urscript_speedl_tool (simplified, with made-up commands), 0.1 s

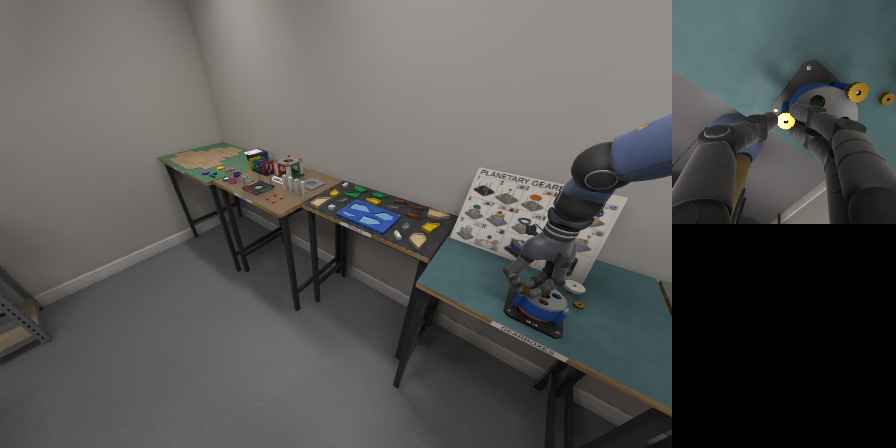R 522 518 455, -1 100 -1, 100 1 -10, 14, tips 0 -19 176, 15 16 178, -15 18 178. Base. Camera 614, 0 56 83, 100 0 0

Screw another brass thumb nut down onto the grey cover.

speedl(in_tool([0.007, 0.000, -0.003, -0.02, 0.02, 1.80]), a=5)
rq_move(255)
set_thumb([0.000, 0.000, 0.000])
set_index([0.000, -0.009, -0.006])
set_middle([0.000, 0.000, 0.000])
set_base([0.000, 0.000, 0.00])
